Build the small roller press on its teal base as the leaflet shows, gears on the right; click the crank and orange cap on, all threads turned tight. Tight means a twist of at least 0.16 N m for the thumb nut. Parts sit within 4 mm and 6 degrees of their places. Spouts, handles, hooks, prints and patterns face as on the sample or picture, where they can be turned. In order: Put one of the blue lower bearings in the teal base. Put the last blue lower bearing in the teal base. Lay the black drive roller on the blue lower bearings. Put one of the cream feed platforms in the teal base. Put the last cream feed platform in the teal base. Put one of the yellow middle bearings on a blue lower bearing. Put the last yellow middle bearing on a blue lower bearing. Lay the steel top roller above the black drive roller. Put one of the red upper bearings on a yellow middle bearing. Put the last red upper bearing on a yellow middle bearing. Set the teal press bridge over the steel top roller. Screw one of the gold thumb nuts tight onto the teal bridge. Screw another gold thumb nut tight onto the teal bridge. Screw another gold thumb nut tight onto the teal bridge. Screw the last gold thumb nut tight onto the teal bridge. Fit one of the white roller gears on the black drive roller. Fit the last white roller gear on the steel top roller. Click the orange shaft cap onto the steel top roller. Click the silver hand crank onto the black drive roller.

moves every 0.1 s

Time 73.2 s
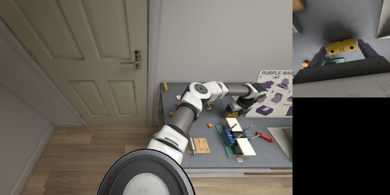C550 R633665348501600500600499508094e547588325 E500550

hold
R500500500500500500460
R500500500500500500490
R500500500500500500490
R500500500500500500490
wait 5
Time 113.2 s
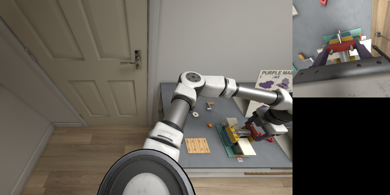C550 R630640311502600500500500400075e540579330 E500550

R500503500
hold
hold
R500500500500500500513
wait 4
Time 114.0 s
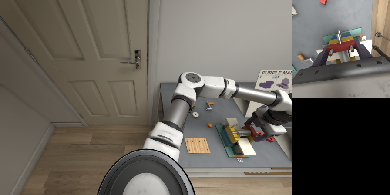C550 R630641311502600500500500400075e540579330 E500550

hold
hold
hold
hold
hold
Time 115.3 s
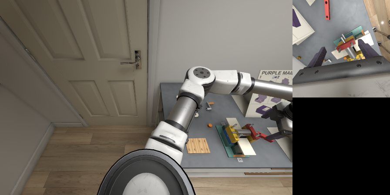C550 R637627310508599510463513408094e545571327 E500550

R522505497510530498500
R525505497512534498500
R523504497512531499500
R520503498511527500500
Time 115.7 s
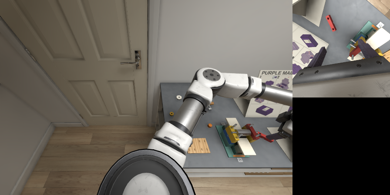C550 R647629309517596521427526437094e550570323 E500550

R519504498511527501500
R518507499512529502500
R517511499514530503500
R515514499515529503500
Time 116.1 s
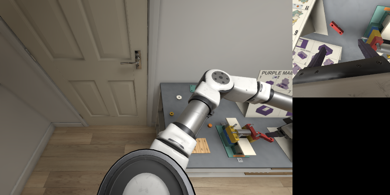C550 R655632309524592530407531478094e555569320 E500550

R511515499514526503500
R508515500513524504500
R509518500515527505500
R510521500518531507500
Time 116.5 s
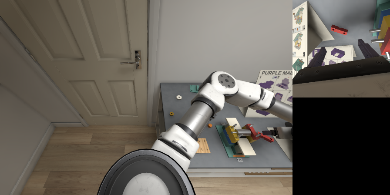C550 R658639308530588537405526516094e558570318 E500550

R510522500520531508500
R510521500520529508500
R508517499516523507500
R506511500511517505500
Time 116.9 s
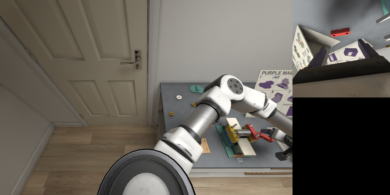C550 R663648308539580546420504560094e561570314 E500550

R503505500506509503500
R501502500
hold
hold
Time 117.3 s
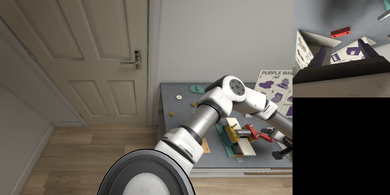C550 R663649308540579547424500564094e562570314 E500550

R503507504500498500500
R507515508500497500500
R509522511500496500500
R509524511500496499500
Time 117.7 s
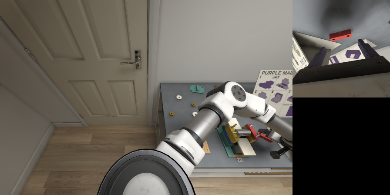C550 R666656312537579549421500561094e565575312 E500550

R508523510500497499500
R506522508
R505520506
R504518505
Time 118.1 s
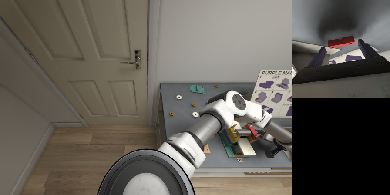C550 R668664315537579549420500559094e567582309 E500550

R502511504
hold
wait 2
R500500500500500500460
R500500500500500500460
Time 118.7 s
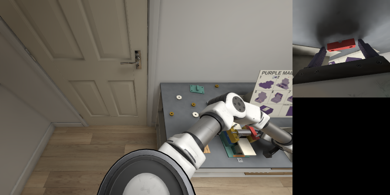C550 R669667316537579549420501559094e568583308 E500550

R500500500500500500460
hold
R500500500500500500460
R500500500500500500490
R500500500500500500490
R500500500500500500490
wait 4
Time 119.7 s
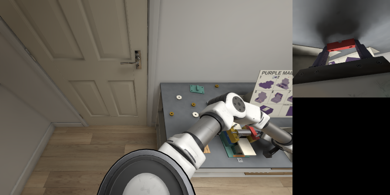C550 R669667316537579549420501559075e568583308 E500550

R498489497
R495478494
R491467492500502500500
R486462491500504501500
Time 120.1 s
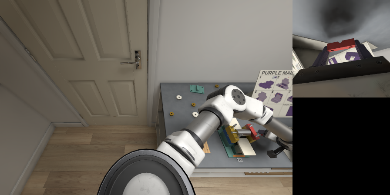C550 R666657313538579549421501561075e566578311 E500550

R479458494499510501500
R471458496499516502500
R465458499499520502500e452466532
R462458499498522502500
